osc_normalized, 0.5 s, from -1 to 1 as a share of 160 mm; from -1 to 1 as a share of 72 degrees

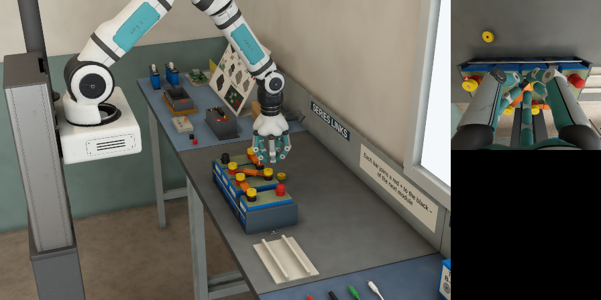R 575 20 997, 1 0 -100, -82 -57 0, 25, tips 0 -21 145, 18 -11 146, 17 13 146, -9 17 146, -19 -1 145. Base. Camera -42 -1555 1858, 26 86 -44, 95 -30 -3

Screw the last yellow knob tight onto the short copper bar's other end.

[0.378, 0.503, -0.123, 0.002, 0.000, 0.761, 0.54, 0.000, -0.020, 0.005, 0.025, 0.013, 0.004, -0.007, 0.025, -0.003, -0.020, 0.010, -0.001, -0.018, -0.028, 0.003, 0.000, 0.000, 0.000]
